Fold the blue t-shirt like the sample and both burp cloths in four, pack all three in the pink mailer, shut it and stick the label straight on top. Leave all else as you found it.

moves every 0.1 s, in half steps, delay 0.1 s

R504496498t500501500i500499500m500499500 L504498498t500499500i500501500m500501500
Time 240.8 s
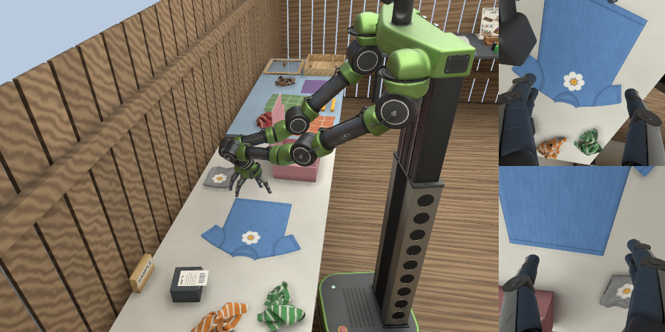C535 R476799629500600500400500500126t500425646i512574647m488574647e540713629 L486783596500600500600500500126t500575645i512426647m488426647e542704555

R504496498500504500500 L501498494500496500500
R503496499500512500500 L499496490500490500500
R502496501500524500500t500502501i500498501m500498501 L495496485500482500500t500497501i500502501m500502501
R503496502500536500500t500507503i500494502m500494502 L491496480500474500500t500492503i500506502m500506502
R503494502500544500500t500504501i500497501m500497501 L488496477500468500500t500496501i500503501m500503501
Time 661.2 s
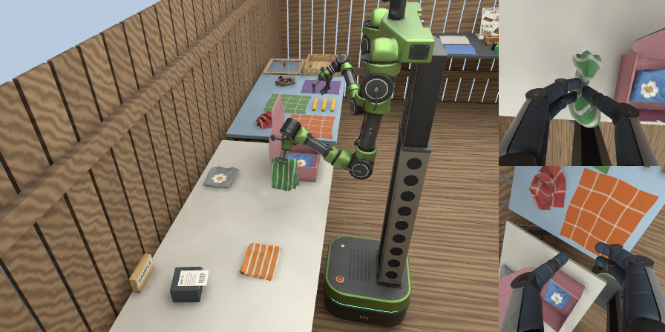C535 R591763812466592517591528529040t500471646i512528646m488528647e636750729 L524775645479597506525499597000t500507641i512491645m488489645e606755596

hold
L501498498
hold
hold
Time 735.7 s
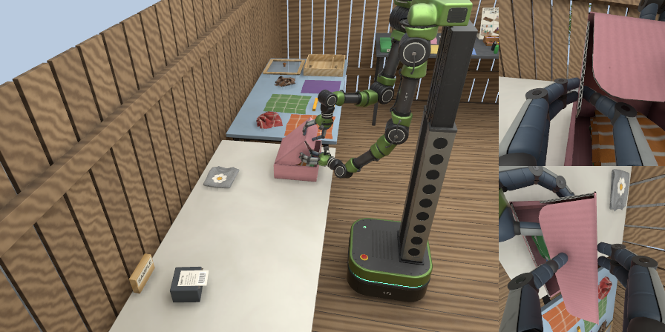C535 R563777701442580515422440519049t500467645i512533646m488533646e660734730 L552795684404484524525499597000t500505642i512490645m488489645e652737635

R496524502496500488500t500499501i500500501m500500501 L507506500
R499520502498500492500t500506499i500495499m500495499 L507504500
R499514502499500495500t500512497i500491498m500491498
Rt500509498i500493498m500492498 L504500500
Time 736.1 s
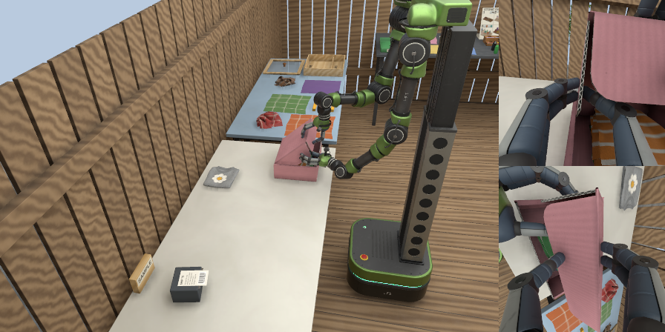C535 R563780701446583514419445520051t500466646i512534647m488534647e658733730 L552796684404484524525499597000t500505642i512490645m488489646e652737635

Rt500506499i500495499m500495499
R502506501t500503500i500496500 Lm500509496
hold
Rm500495500
Ri500495500 Lt500493497i500506498m500507497
Lt500498499i500502499m500502499
Lt500501500i500499500m500499500
Lt500502500i500498500m500498500
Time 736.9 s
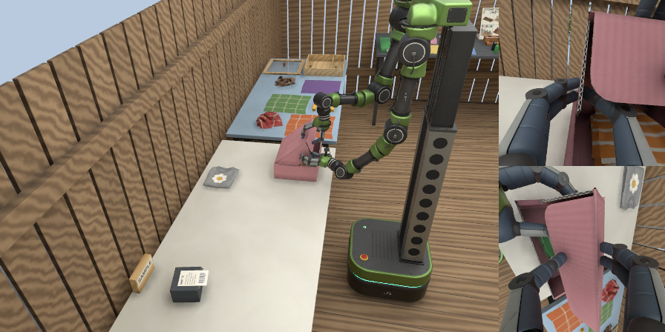C535 R562780701447583514419445521047t500469645i512533646m488533646e657733730 L553796684404484524525499597000t500506642i512489645m488489646e652737635

L504498500t500500499i500500499m500500499
Ri500497500m500496500 L511502497t500501500i500499500m500499500
Rm500498500 L522506495t500504500i500496500m500496500
Rt500503499i500499500 L538512488
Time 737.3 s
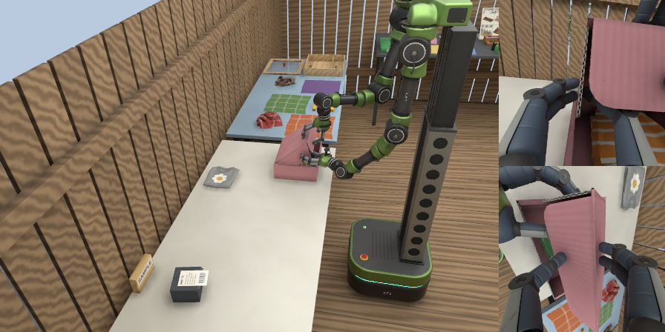C535 R563781701447584513419445521047t500468645i512532646m488532646e657733730 L553796684404484525525499597003t500507642i512488645m488487646e653737635

Rt500502500m500499500 L553514483t500505501
L567516478t500506503i500498501m500498501
Rt500503500i500498500m500498500 L578516472t500507503i500498501
Rt500505499i500497500m500497500 L582512465i500498501m500499501
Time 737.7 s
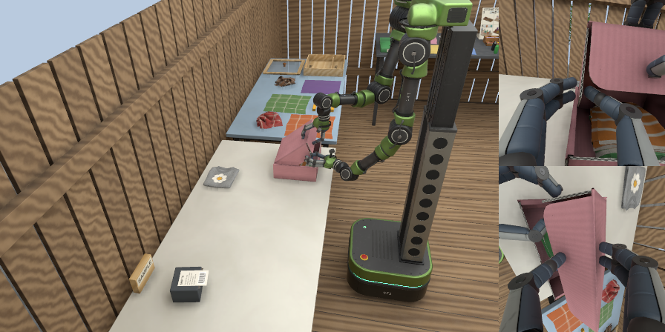C535 R563781701447584513419445521048t500467646i512533646m488533646e657733730 L562798681404484525525499597013t500514644i512484646m488483646e659737632

L580504460t500504501m500499500
Rt500504499 L573496458
L558490458500500500500
Rt500503500 L537492471
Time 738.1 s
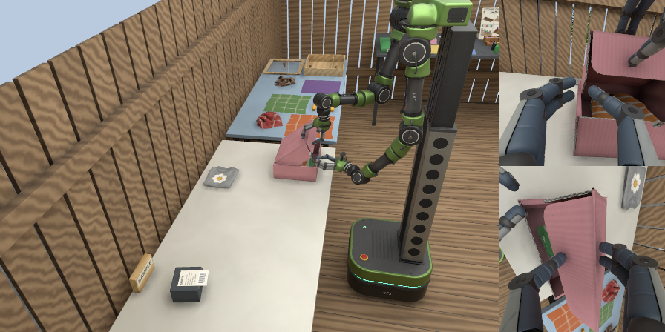C535 R563781701447584513419445521047t500468645i512533647m488533647e657733730 L575799675404484525525499597019t500518645i512483646m488482646e670736629

L518494485
hold
hold
hold
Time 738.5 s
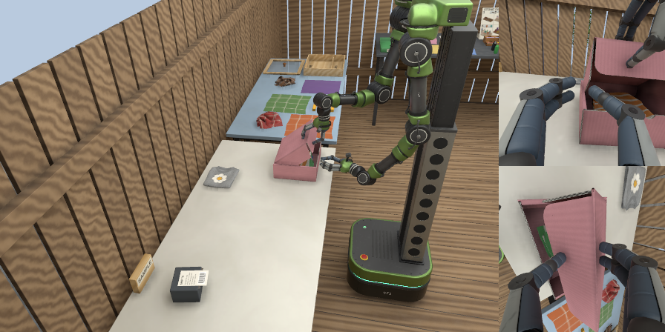C535 R563781701447584513419446521048t500468645i512533647m488533647e657733730 L578798672404485525525499597019t500519645i512483647m488482646e673735629

R502504501501500503500t500503500i500498500m500498500
R506510501501500505500
R512518500503500511500t500502500
R515526498505500515500i500499500m500499500
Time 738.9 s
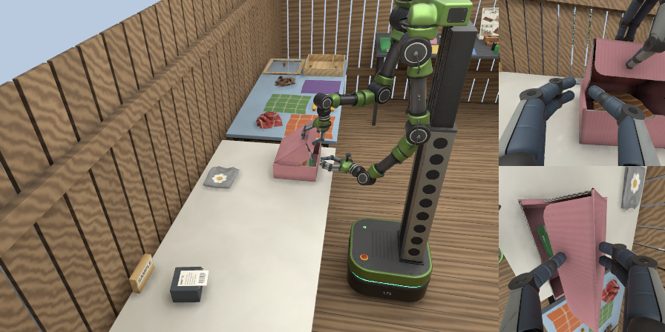C535 R563782701446583514420444520048t500468646i512533647m488533647e659733730 L578798672404485525525499597019t500519645i512483647m488482646e673735629

R519532495506500518500
R521534496505500519500
R521536496504500521500
R518536497505500522500
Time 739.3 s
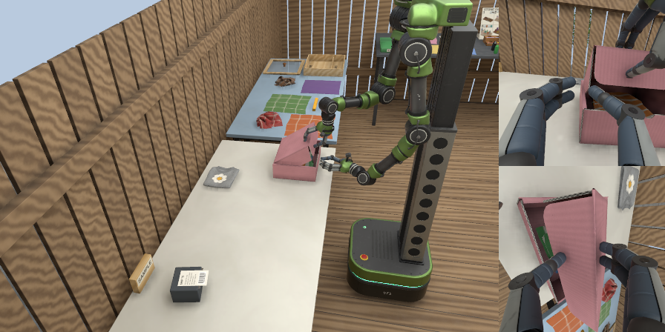C535 R566787700438577516425436519049t500468646i512533647m488533647e666735732 L578798672404485525525499597019t500519645i512483647m488482646e673735629

R516534496505500519500i500498499m500498499
R515532498506500518500t500502499i500497499m500497499
R513526498503498514500
R510520499503498511500t500504499i500496499m500496499
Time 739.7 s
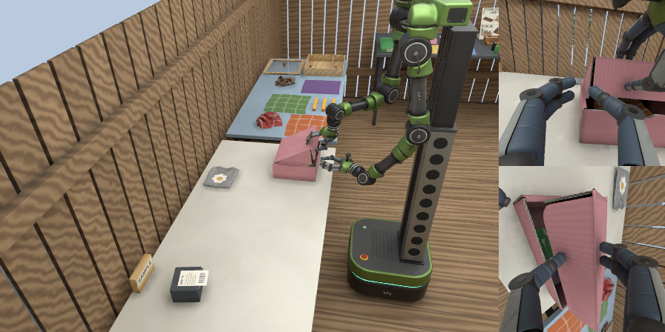C535 R568792700430570518433428517049t500468645i512533647m488533647e671736734 L578798672404485525525499597019t500519645i512483647m488482646e673735629

R505512499502500508500t500505499i500495499m500495499
hold
hold
hold
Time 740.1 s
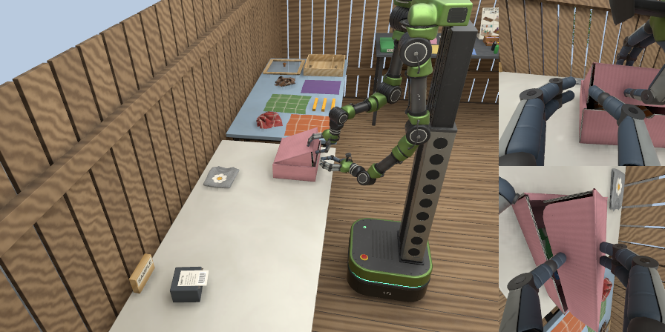C535 R569794699428566519436425516048t500468645i512533646m488533646e672736734 L578798672404485525525499597019t500519645i512483647m488482646e673735629

R502506501
R504512500501500503500
R504516500
R507520500500500504500
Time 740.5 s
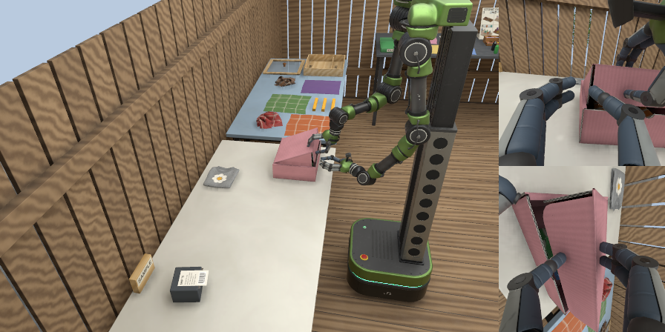C535 R569795699427566519436425516048t500468645i512533646m488533646e673736734 L578798672404485525525499597019t500519645i512483647m488482646e673735629

R507522500
R507522500501500503500
R504520500502500504500
R504518500
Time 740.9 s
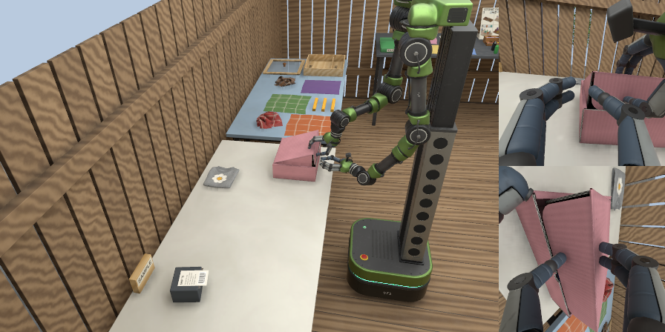C535 R570799699426565519437424516047t500468645i512532646m488532646e674736735 L578798672404485525525499597019t500519645i512483647m488482646e673735629

R503512499
hold
hold
hold
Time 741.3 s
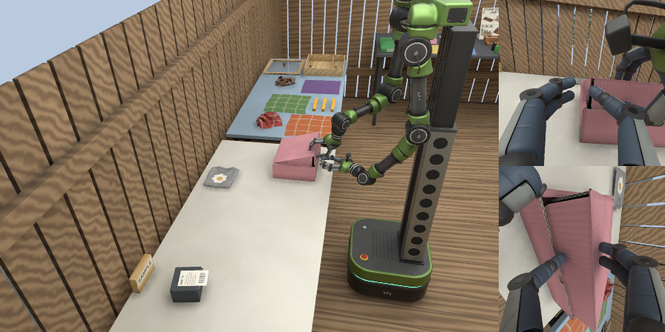C535 R570801699425564520438423516047t500468645i512532646m488532646e674736735 L578798672404484525525499597019t500519645i512483647m488482646e673735629

R502498501497498493500 L494496487493500500500t500501500i500499500m500499500
R502496501495498485500 L483490471487500499500t500503500i500497500m500498500
R503496499493500477500 L469484451476500497500
R503498499492500474500t500504500i500496500m500496500 L459480440467500496500t500503500i500497500m500497500
